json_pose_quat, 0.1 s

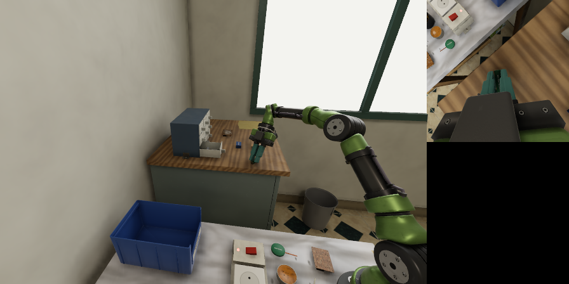R 487 -91 19, -12 52 -84, 97 23 0, 13. Camera 54 445 405, 73 -54 -42, -59 -81 0
{"arm": {"position": [0.487, -0.091, 0.019], "rotation": [0.218, -0.597, -0.752, -0.174], "gripper": 0.013}}

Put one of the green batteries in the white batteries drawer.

{"arm": {"position": [0.487, -0.092, 0.019], "gripper": 0.000}}
